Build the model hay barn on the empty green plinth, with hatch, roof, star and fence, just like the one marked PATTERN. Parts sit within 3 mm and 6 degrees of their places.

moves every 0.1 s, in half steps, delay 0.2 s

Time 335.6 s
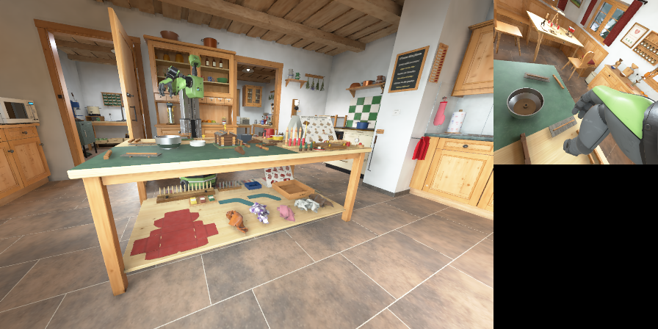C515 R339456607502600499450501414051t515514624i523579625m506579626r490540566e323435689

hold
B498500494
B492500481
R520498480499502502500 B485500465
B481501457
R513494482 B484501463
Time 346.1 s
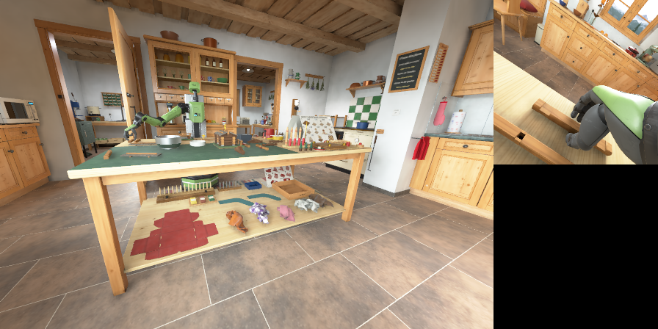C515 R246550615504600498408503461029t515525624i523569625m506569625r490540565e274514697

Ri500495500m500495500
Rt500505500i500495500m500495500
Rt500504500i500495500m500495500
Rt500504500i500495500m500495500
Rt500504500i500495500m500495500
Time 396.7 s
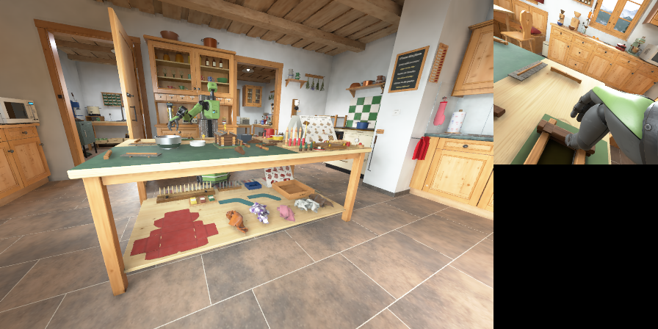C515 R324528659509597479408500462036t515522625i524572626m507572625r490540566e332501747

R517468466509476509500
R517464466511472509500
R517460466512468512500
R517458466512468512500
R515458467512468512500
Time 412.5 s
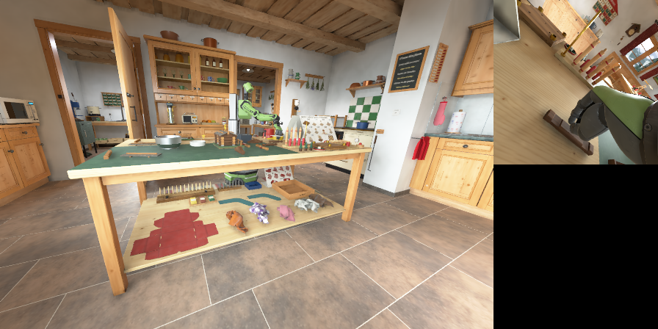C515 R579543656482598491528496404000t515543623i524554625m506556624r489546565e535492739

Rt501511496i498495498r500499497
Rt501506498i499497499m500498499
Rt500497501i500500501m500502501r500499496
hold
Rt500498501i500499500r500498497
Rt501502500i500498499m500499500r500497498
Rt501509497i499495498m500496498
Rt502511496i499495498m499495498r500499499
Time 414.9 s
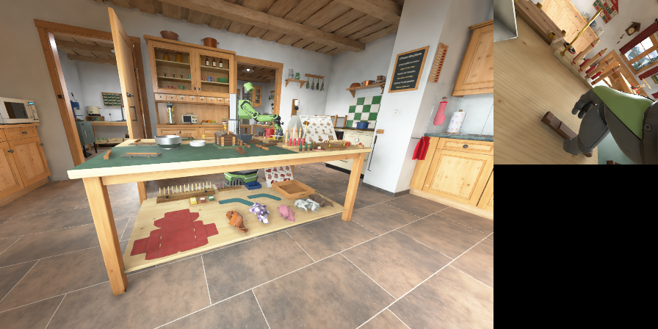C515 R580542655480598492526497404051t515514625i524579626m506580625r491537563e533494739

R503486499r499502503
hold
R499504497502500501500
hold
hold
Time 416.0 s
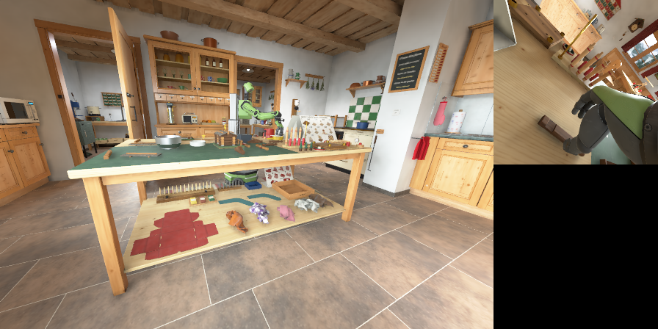C515 R581536656479598495526500403051t515514625i524579626m506580625r490540565e535490738

R496542498501500498500t500505500m500495500
R495550498t500505500i500494500m500495500
R496548498501500498500t500505500i500496500m500495500
R498542499501500498500t500503499i500497499m500499499
R498550499503500499500t500508498i500495499m500496499r500501499
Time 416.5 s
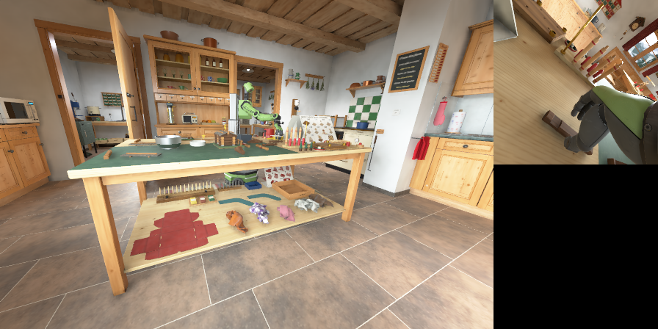C515 R580543655481598494526500403040t515519625i524573626m506574625r490539565e536491738

R498556499t500510498i499494499m500495499r500500497
Rt501513498i499493499m500493499r500500497
R499556497511502500500t501511498i499494499m500494499r500500497
Rt501509498i500494499m500495499r500500497
Rt500507498i500495499m500495499r500500497
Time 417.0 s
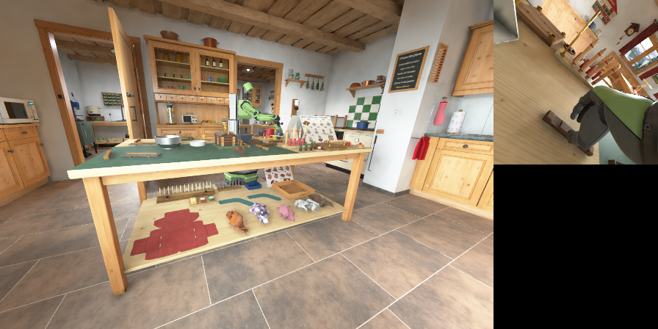C515 R580543656482598491528496404016t516534622i523564624m506566624r490542566e535492739

Rt500505499i500495499m500496499r500500497
Rm500496500r500500497
Rt500503500i500497500m500497500r500500497
Rt500503500i500497500m500497500r500500497
Rt500503499i500497500m500497499r500500497
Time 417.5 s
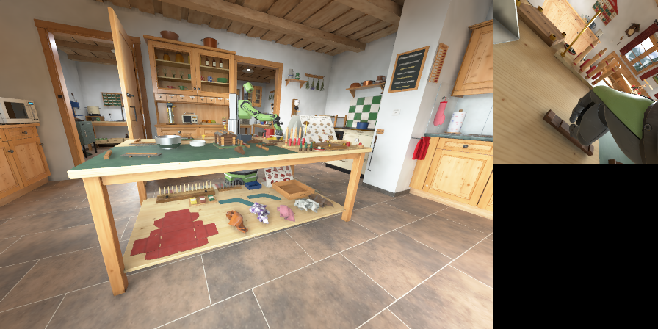C515 R580543656482598491528496404003t517541621i523558623m506560623r489544566e535492739

Rt500503499i500497499m500497499
Rt500503499i500497500m500497500r500500497
R501556492
Rt500503500i499497500m500498500r500500496
Rt500504499i499496499m500498499
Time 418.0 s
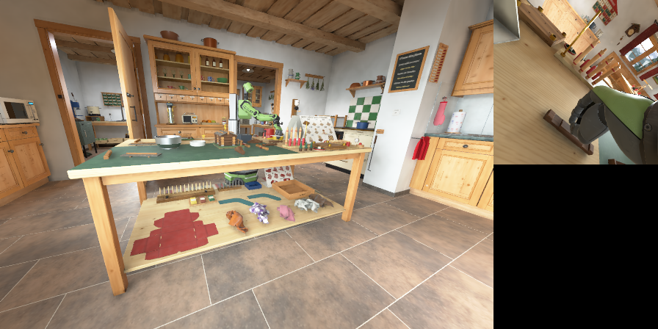C515 R579543656482598490528496404000t516544620i523555624m506555623r489546565e535492739

Rt500501500i500498499m500499500
Rt499494503i501501501m500503502r500500496
Rr500499497
Rt500498501i500499500m500501501r501497498
Rt501508498i499495499m500496499
Rt501512496i499493498m500494498r501498497
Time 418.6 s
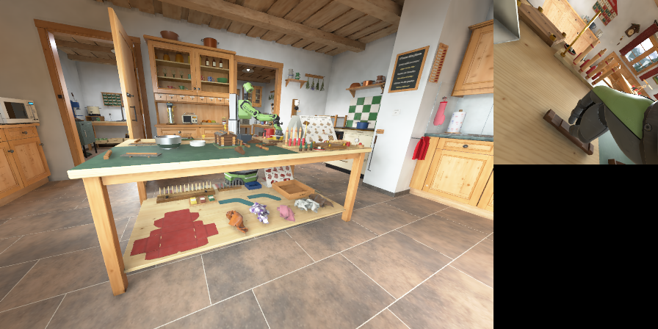C515 R579543656482598490528496404002t515539623i524555625m506557624r489547564e535492739

Rr500499496
Rt501505498i499496498
Rt500497501i499500500m500502501r500500496
Rr500499497
Rr501498498
Rt500501500i500498500m500499500r501496499
Rt501508498i500496499m500496499r501497498
Rt502511496i499494498m500495498r500499497
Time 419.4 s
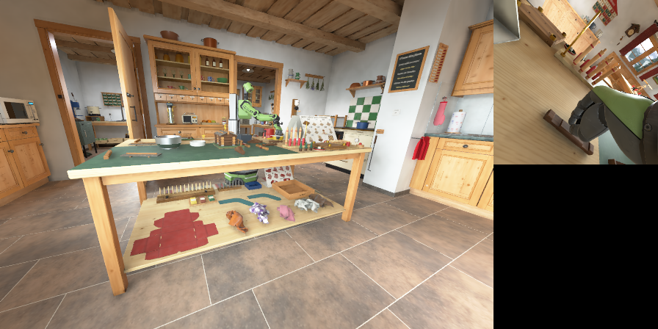C515 R579543656482598490528496404000t515542623i523553625m506555624r489546564e535492739

Rr500500498
Rt501500499i500502500m500504500r500499499
Rt500483502i502516501m500517502r500498500
Rt500472502i501521501m501524502r501496502
Rt499473502i500523500m500521501
Rr501496500
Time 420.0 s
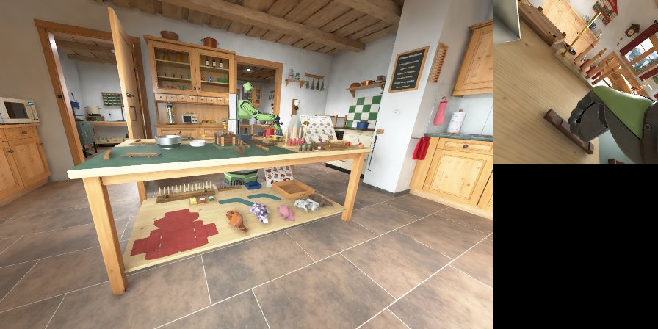C515 R579543657482598490528496404001t516541622i524556625m507558624r489546566e535492739

Rr501496498
Rt500498500
Rr501496496
Rr501497495
R504550486511504500500r501497494
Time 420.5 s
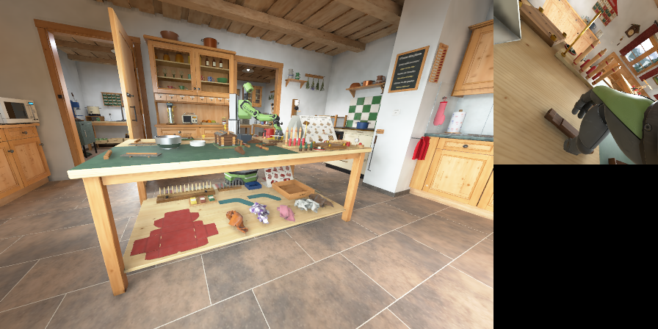C515 R579543657482598490528495404050t515514624i524579625m507579625r490542571e535492739

R508528486508504501500r501497494
R520488480r500498496
R522452486501502498500r499500500
R515444496502500501500r499504505
R502456505
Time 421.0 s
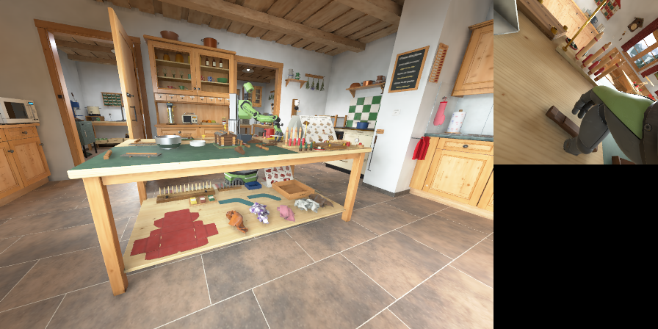C515 R581543655481598492526497404050t515514625i524579625m507579625r491537562e534493739

R503468503r500502502
R503486499
R501498498502500501500
R498502499
hold
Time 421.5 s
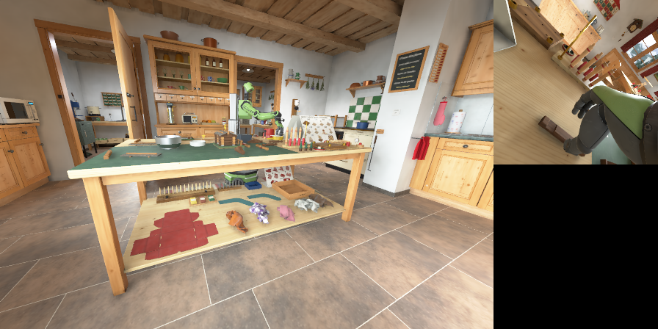C515 R581536656480598494526500403050t515514625i524579625m507579625r490540566e535490738

hold
hold
hold
R500504500
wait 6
R501504498
hold
hold
hold
hold
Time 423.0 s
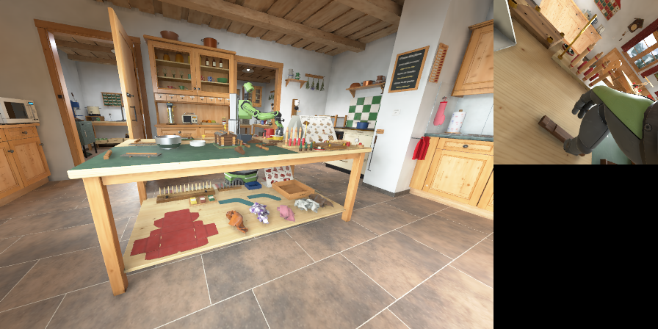C515 R581536656480598495526500403050t515514625i524579625m507579625r490540566e535490738

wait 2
R498512499
R496524498t500504500i500496500m500496500
R495540498502500501500t500505500i500495500m500495500
R495550498503500499500t500505500m500495500
R496548498t500505500i500496500m500495500
R498542499501498498500t500502500i500499500m500499500
R498550499503498499500t501507499i500497500m500497500r500500499
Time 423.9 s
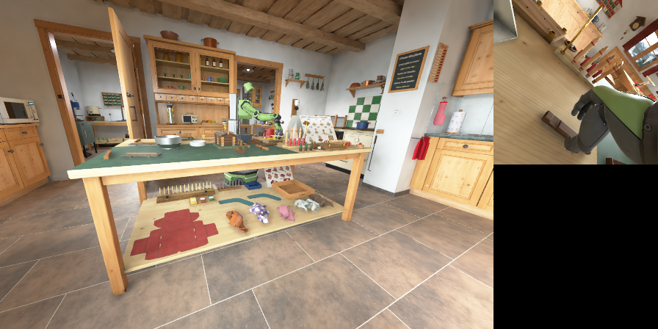C515 R580543656480598496526501403041t515518625i524575625m507574625r490540566e536490738

R498556499t501510498i499495499m500496499r500500497
R499558497t501514497i499493499m500493498
Rt501513497i499493499m500493498r500500497
Ri500494499m499494499r500500497
Rt500506499i500495500m499495500
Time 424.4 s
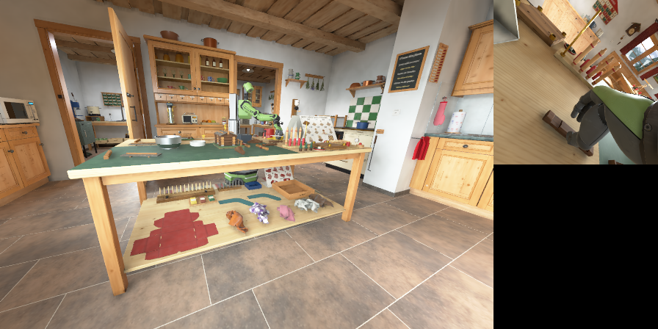C515 R580543656482598491528496404020t516532622i523567624m507567624r490542566e536491739

R500556496511504500500t500504500i500496500m500496500r500500497
Rt500504500i500496500m500496500
Rt500504499i500496499m500496499r500500497
R501556494t500504499i500496499m500496499
Rt500504499i500496499m500496499r500500497
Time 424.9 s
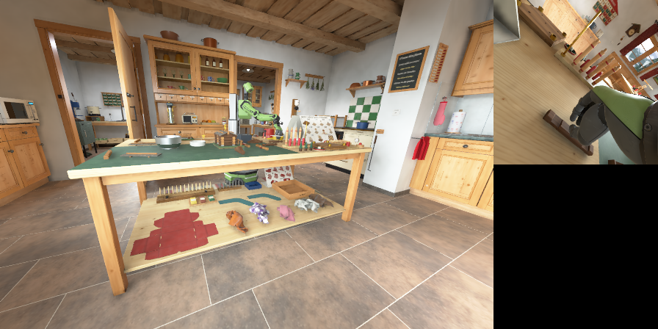C515 R579543656482598490528496404004t516541621i523560624m506560623r490544566e535492739

Ri500497500
Rt500503499m500498500r500499496
R501556492i500498500m500498500r500499496
Rt500503499i500497499r500499496
Rm500498500r500499496
Rt500500501i500499500m500500501r500499496
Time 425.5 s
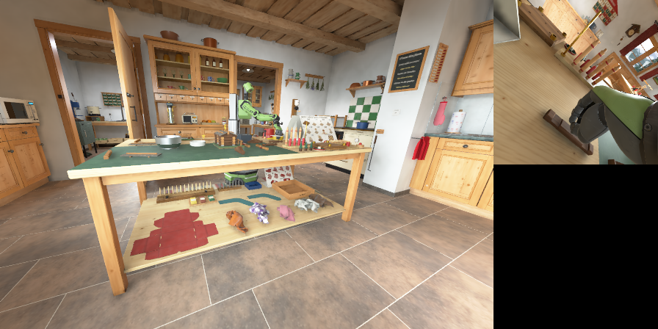C515 R579543656482598490529496404000t516545620i523555623m506554623r489546565e535492739

Rt499493503i500503501m500504502r500499496
Ri500502502m500503502r500499497
Rt500498501i500500501m500501501r501498498
Rt501507498i499496499m500496499
Rt501511496i499493497m500494497r500498497
Rt501509497i499495498m500495498r500499497
Rt500503499i500498499m500498499r500499496
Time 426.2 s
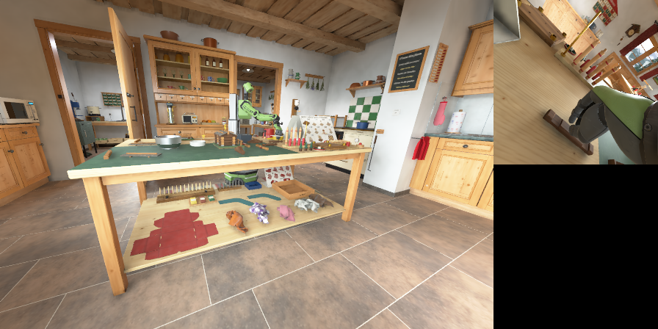C515 R579543656482598490529496404000t516542622i523556625m506555624r489546565e535492739

Rt499495502i500502501m500503502r500499496
Rr500499497
Ri500501501m500502501r500497498
Rt501504499i500497499m500498499
Rt501511496i499494498m500494497
Ri499494498r501499497
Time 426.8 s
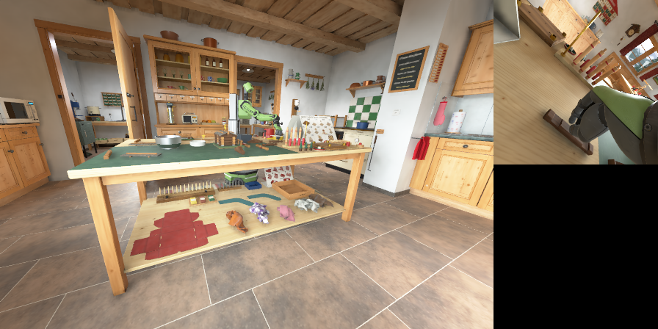C515 R579543656482598490528496404000t515541623i523556625m506555625r489547564e535492739

Rt501505498i500497499m500497499
Rt500496501i500501500m500502501
hold
Ri500501501r500498497
Rt500501500i500499500m500499500r500497498
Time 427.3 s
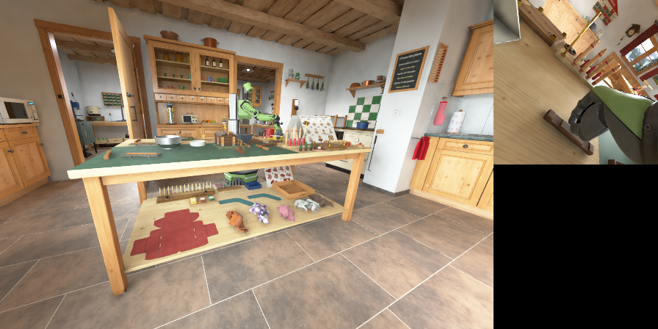C515 R579543656482598490529496404000t516543622i523554624m506553624r489546565e535492739

Rt501508498i500496499m500496499
Rt501511496i499494498m500495498r500499497
Rt501510496
Rt500501500i500499500m500499500
Rt500497501i500501500m500501500r500499496
Rr500498497
